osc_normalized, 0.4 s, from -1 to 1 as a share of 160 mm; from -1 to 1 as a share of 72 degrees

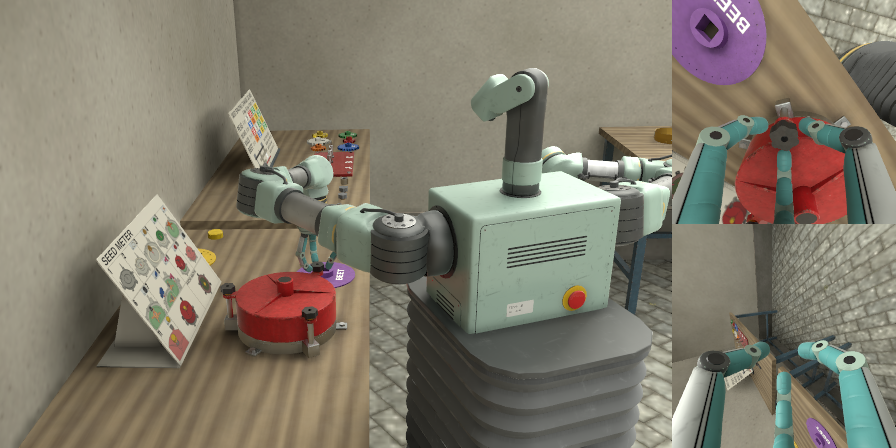R 557 -354 235, 79 -21 -58, -35 61 -71, 38, tips 0 -27 147, 23 14 146, -23 13 146. L 587 214 118, 0 0 -100, -56 -83 0, 41, tips 0 28 147, 25 -15 146, -25 -14 147. Base. Camera -939 618 844, 89 -27 -37, -30 -95 -3

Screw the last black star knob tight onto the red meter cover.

[0.000, 0.000, 0.000, 0.000, 0.000, 0.000, 0.47, 0.000, 0.000, 0.000, 0.000, 0.000, 0.000, 0.000, 0.000, 0.000, -0.003, 0.003, 0.004, 0.001, 0.001, 0.168, 0.80, 0.000, -0.071, 0.001, -0.083, 0.047, 0.001, 0.048, 0.027, 0.007, 0.000, 0.000, 0.000]
